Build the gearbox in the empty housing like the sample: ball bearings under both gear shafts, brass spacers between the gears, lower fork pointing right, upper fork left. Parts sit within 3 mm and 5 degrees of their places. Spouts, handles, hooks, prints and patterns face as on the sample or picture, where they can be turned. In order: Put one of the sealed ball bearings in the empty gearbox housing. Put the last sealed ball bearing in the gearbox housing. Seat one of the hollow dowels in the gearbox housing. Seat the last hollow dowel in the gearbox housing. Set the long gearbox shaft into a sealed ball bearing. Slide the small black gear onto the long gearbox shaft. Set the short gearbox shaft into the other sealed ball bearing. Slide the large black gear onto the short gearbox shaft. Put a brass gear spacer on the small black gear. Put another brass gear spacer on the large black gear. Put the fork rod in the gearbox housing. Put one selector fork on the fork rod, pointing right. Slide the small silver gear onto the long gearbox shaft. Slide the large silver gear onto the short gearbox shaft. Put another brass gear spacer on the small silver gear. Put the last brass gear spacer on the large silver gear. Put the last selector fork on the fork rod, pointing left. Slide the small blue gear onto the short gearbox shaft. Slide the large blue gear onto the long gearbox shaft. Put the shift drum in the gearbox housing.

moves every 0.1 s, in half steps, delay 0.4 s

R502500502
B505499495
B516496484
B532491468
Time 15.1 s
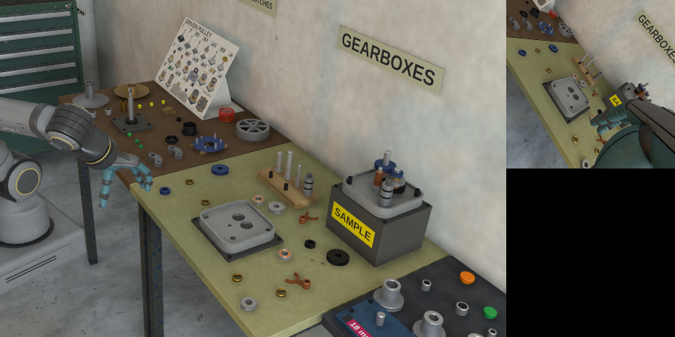C531 R444659486500600500568500573081t513490603i518589604m503590605e359625497

B545487454
B554484445
B557484443
B554484447
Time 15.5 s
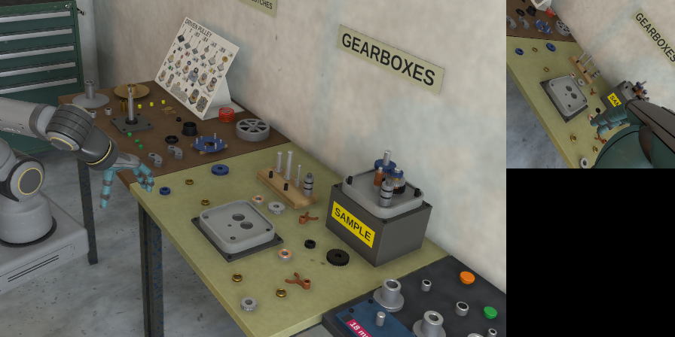C531 R446659485500600500570500571081t513490603i518589604m503590605e361625498

B544487456
B530491469
B514497485
hold
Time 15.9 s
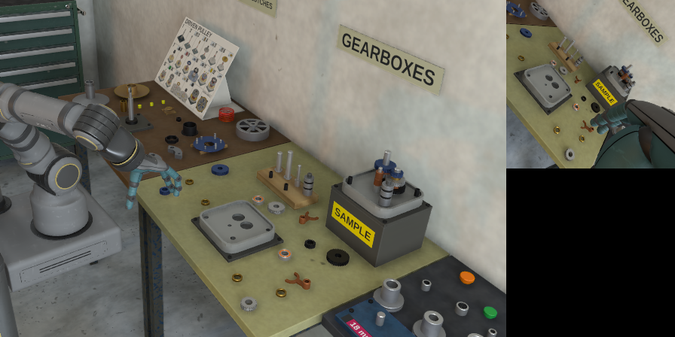C531 R460659484500600500580500560081t513490603i518589604m503590605e376625509

hold
hold
hold
hold
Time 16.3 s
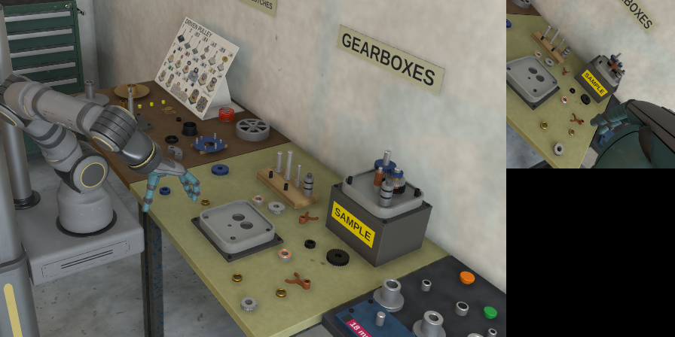C531 R467659482500600500584500554081t513490603i518589604m503590605e386625514

hold
hold
E508500
E532500
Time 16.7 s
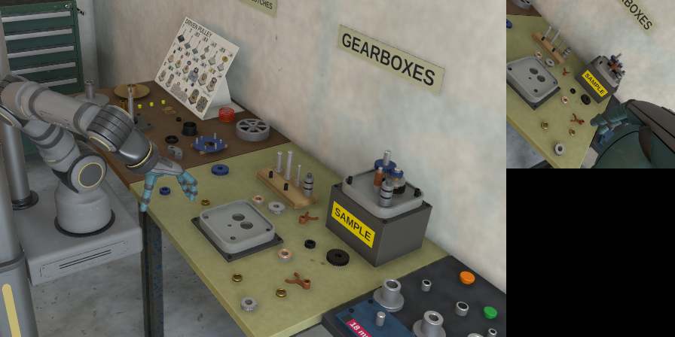C531 R466659482500600500584500554081t513490603i518589604m503590605e386625514

E565500
E598500
E618500
E620500
E601500
E568500
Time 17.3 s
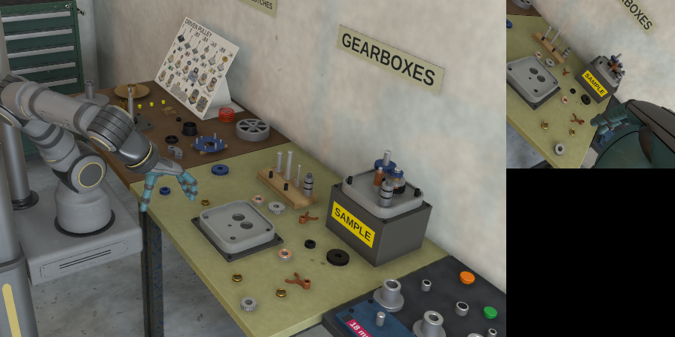C531 R466659482500600500584500554081t513490603i518589604m503590605e386625514

hold
hold
hold
hold
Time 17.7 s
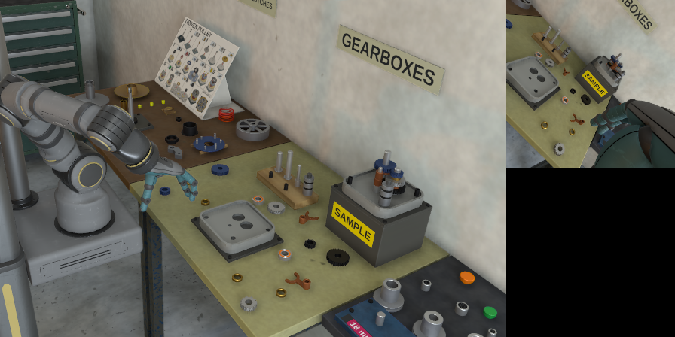C531 R466659482500600500584500554081t513490603i518589604m503590605e386625514

hold
hold
hold
R502508501e500508500
R502520501e500520500
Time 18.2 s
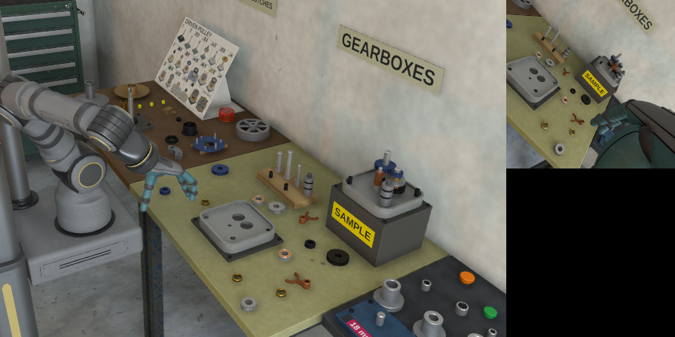C531 R466659482500600500584500554081t513490603i518589604m503590605e386625514

R502530501e500530500
R503526503e500528500
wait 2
R502498501
hold
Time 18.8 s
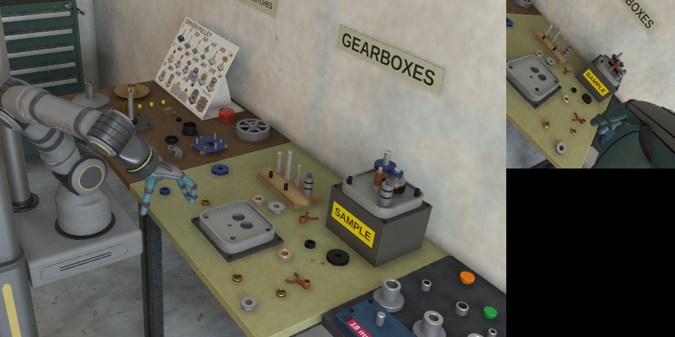C531 R466662482500600500584500554081t513490603i518589604m503590605e386627514

hold
hold
hold
hold
Ri501500500m501500500
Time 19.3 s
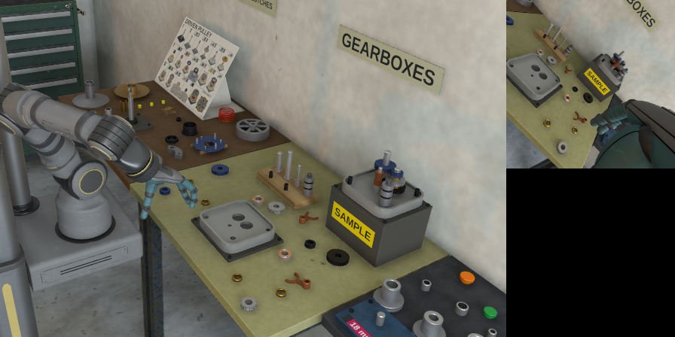C531 R466663482500600500584500554081t513490603i519589604m504590605e386629514

Ri502500500m502500500
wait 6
R503498503498500501500
R505492506493502502500
R506484508489504503500
R509476511484508506500e503486524
R512468516479510506500e506484529
R517464520474512509500e510480536
R522462525470514510500e516478544
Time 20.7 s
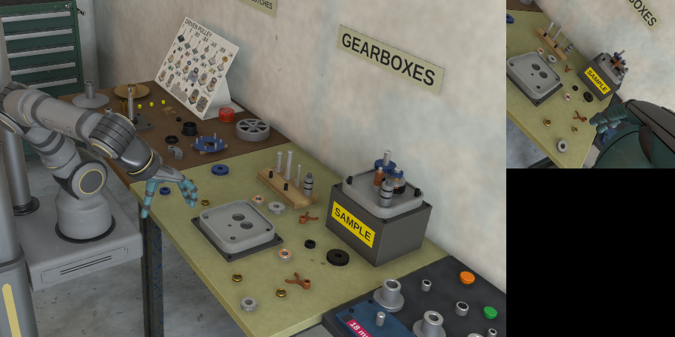C531 R466663482499600498585502553081t513490603i520589604m505590605e386629515

R528462531465516512500
R537466536462516514500
R546472541460516515500e536476559
R555482546458516514500e545476559
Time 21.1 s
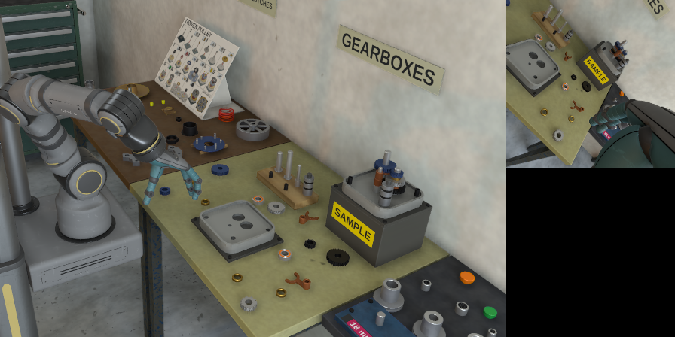C531 R468657484495599485587512547081t513490603i520589604m505590605e387626520

R564494551457516516500e552480562
R572510553457516516500e560484556
R582528554460512515500e571490549
R588548554462510514500e576496540
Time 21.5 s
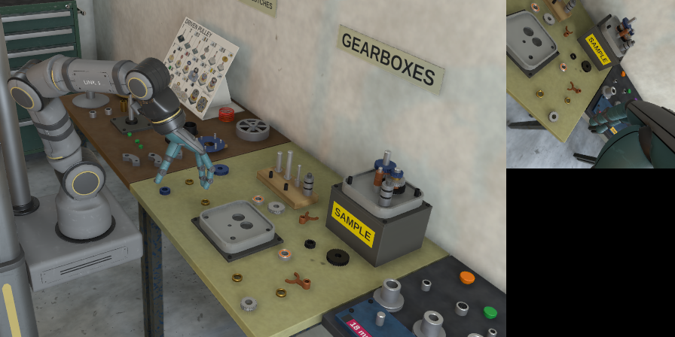C531 R474651490484592464590528534081t513490603i520589604m505590605e392622529

R593568553467506513500
R593586553471502512500
R592602555478498510500e588512508
R587616558487496509500e585518494
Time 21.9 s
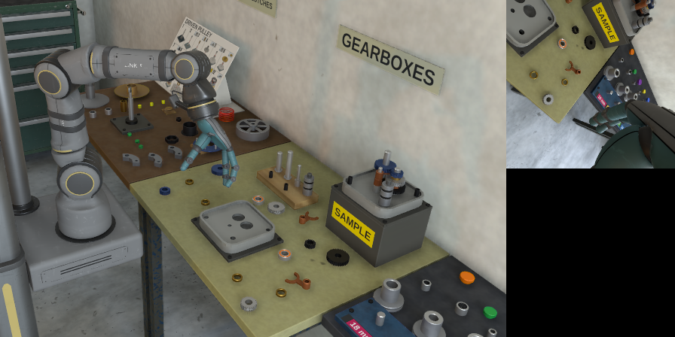C531 R486653498472578444589544516081t513490603i520589604m505590605e402619539

R579628557496496505500e583524475
R575634564506494500500e579528465
R565624570514492494500e568530456
R557610574522494490500e557532448
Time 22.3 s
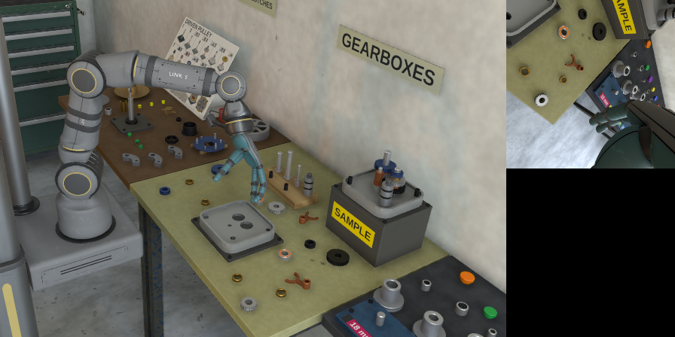C531 R501667507465565432585552506081t513490603i520589604m505590605e417620544

R552594578529494486500e548536439
R547572579537498482500e539536434
R543548578542500479500e525536430
R541522573543502475500e518536428
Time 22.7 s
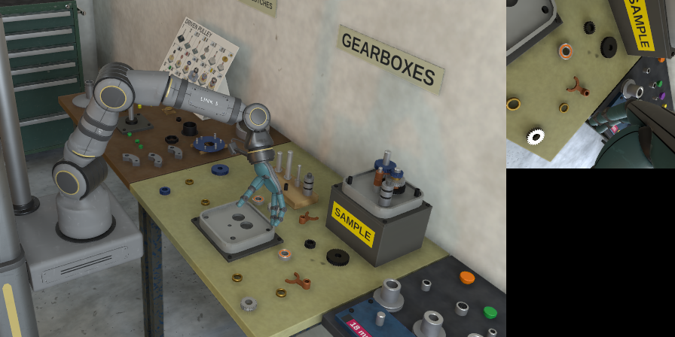C531 R514690518467567433585552510081t513490603i520589604m505590605e432624538

R539504564545504476500e510538426
R533492550544504478500e505544422
R526486531541504481500e503550421
R521478515538504484500e497554422
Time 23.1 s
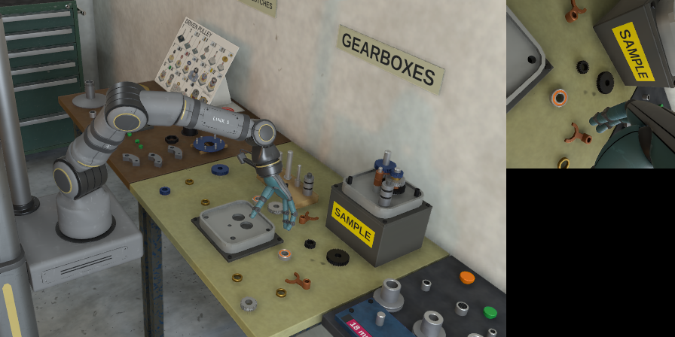C531 R523703532475583449589540521081t513490603i520589604m505590605e439631527

R518468501534506485500e493554427
R519462493532508485500e490550436
R517458486528508483500e487544446
R514460481524508484500e484536456
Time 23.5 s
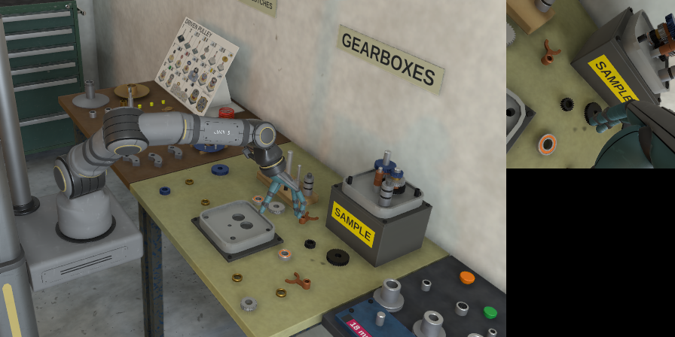C531 R529702541486595473594521526081t513490603i520589604m505590605e441638514

R510464480519508487500e485530466
R507474483513506491500e490522476
R503484490508504494500e494514486
R501492496
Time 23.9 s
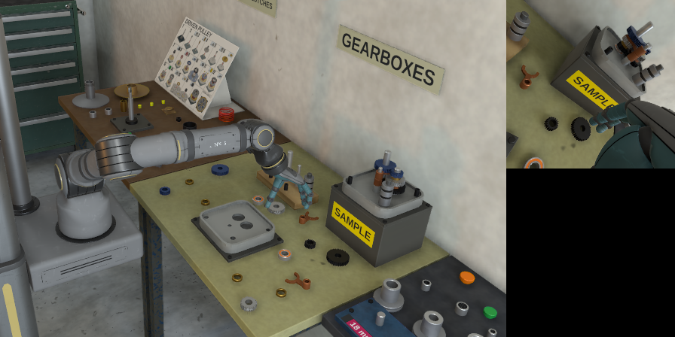C531 R532696540495600492597507525081t513490603i520589604m505590605e439647502

hold
hold
hold
R505508506t500504501i500492501m500495500
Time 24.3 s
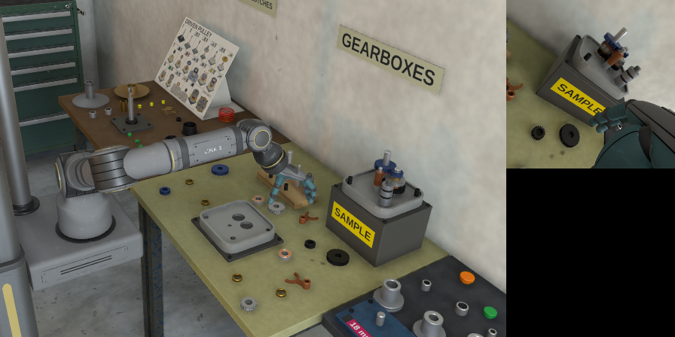C531 R533691538500600500598500522081t513490603i520589604m505590605e437652497

R506520508498500501500t500510501i500487501m500489500
R506538508t500511501i500486501m500488500
R503554505t500513500i500489500m500488500
R501568502t500511500i500496500m500489500
R500576500t500504500i500496500m500495500e503524489
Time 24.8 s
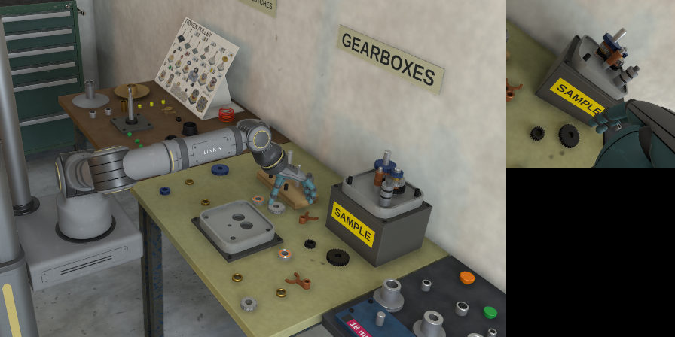C531 R533692538500600500598500522081t513492604i520584605m505587605e437652497

R500578500t500501500i500501500e506528487
R500576500t500505500i500497500m500499500
R500570500t500502500i500499500m500498500
R499566502t500502500
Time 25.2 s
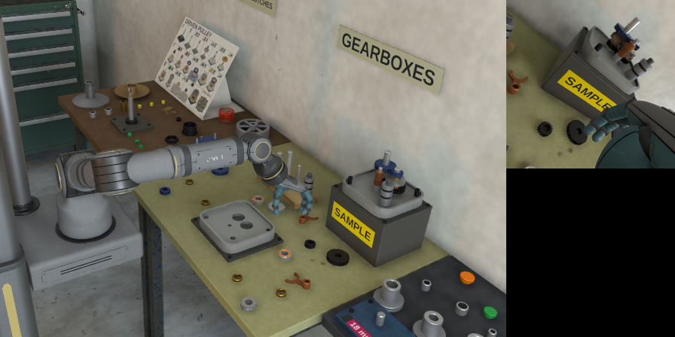C531 R534701539500600499598500521053t513506605i520572606m505572605e438653497

R501560502t500507499i500496499m500495499
R501558502t500502500i500499500m500499500
R502552501t500499500
R500548500e507520496
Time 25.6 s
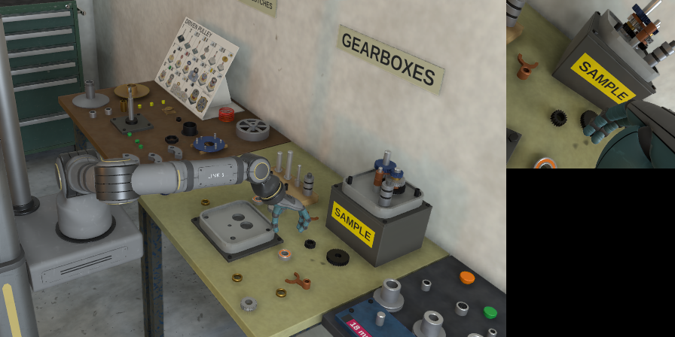C531 R534715539500600499598500521049t513509605i520570606m505570605e439657495

R500540500t500498500
R499536502
R500530500
R500524500
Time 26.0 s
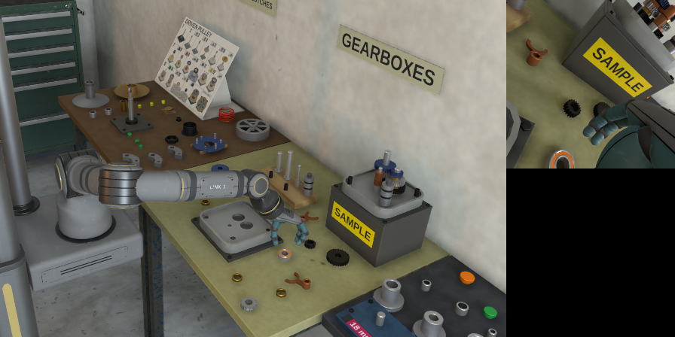C531 R534725539500600499598501521045t513511604i520569606m505569605e441660495

R500518500
R500512500
hold
R502502501
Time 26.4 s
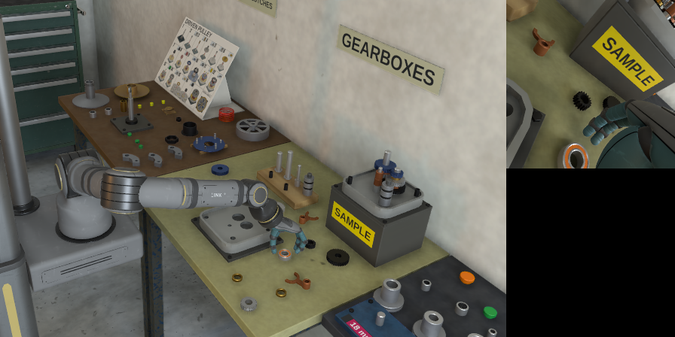C531 R534731539500600499598500522047t513510604i520569606m505569605e442663495

hold
hold
R500500500
Rt500503500i500498500m500497500
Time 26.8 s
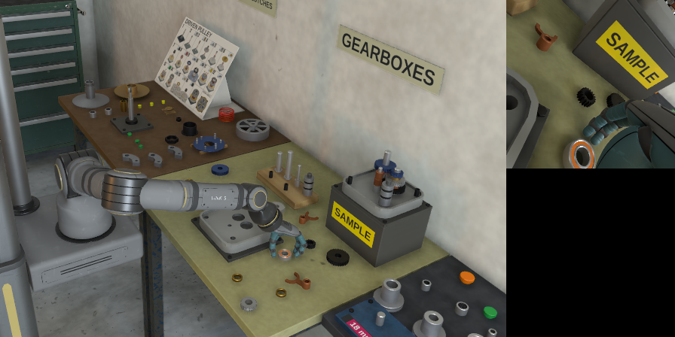C531 R534733539500600499598500521047t513510604i520569606m505569605e443664495

Rt500505500i500496500m500495500
Rt500505500i500495500m500495500
Rt500505500i500495500m500495500
Rt500504500i500494500m500495500
Rt500504500i500494500m500495500
Rt500504500i500494500m500495500
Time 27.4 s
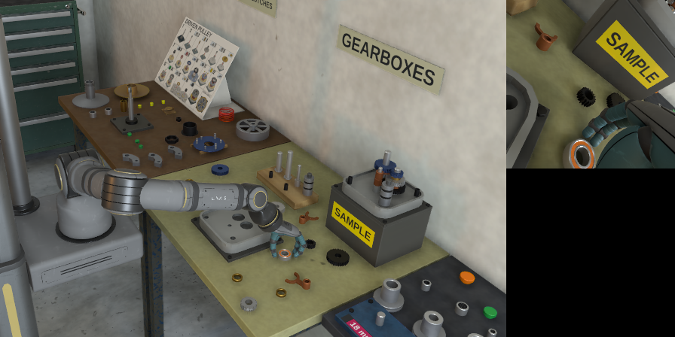C531 R534733539500600499598500521041t513513604i520567606m505566605e443664495

Rt500499500m500495500
Rt500504499i500498499m500499499
Rt500508499i500497499m500498499
R499498502i500498499m500499499
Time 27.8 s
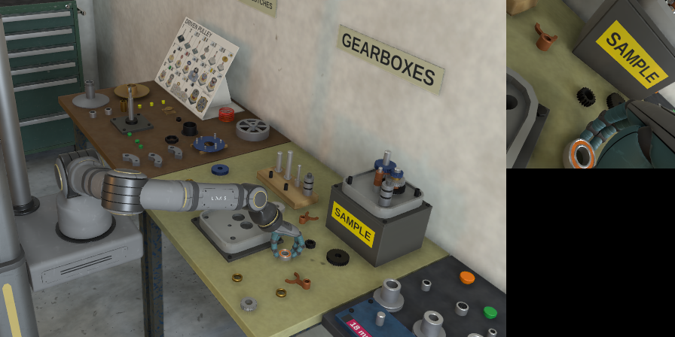C531 R534733539500600499598500521031t513516605i520560606m505560605e443664495

R499486502t501508499i500497499m500497499
R499470504i499496499
R491450510e487478500
R479436523e481470501
R458436544e474460503
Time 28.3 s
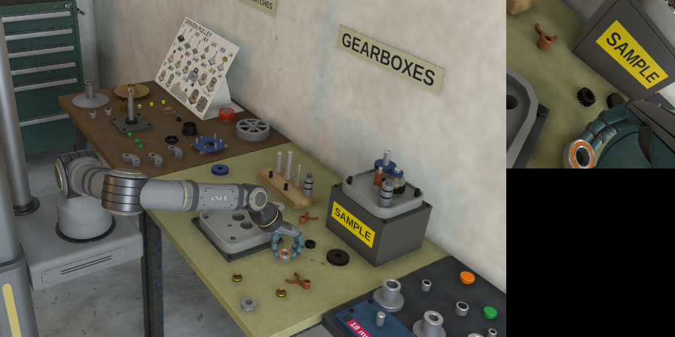C531 R534733539500600499598500521030t513517605i520559605m505559605e443664495

R439442563e471452506
R424460579e473448513
R416476585e476450516
R415490589e483456520
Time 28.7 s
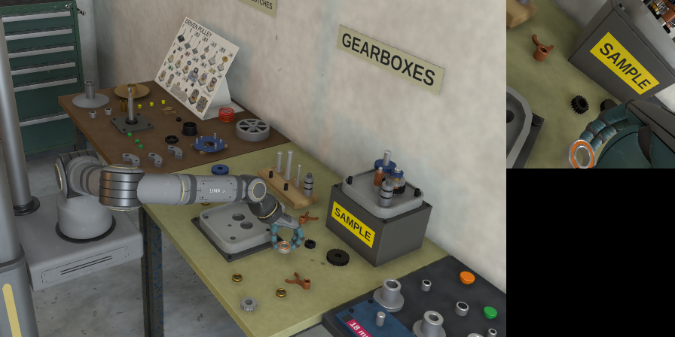C531 R532726540500600499598500521029t513517605i520559605m505559605e441660495

R415496587e489462522
R424500579e495470524
R436506566e502476521
R455516547e507488517
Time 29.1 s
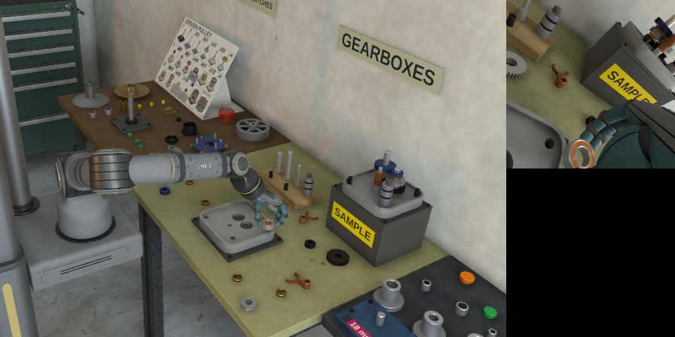C531 R520718552500600499598500521029t513517605i520559605m505559605e436651497

R472522529
R488520513
hold
hold
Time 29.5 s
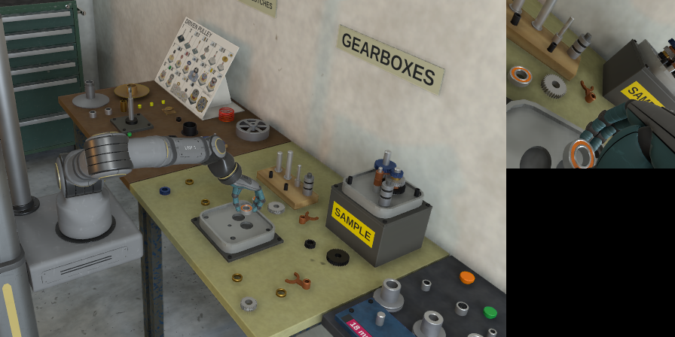C531 R506718566500600499598500521029t513517605i520559605m505559605e435645501

hold
R502508501499500504500
R502518501496500505500
R502526501
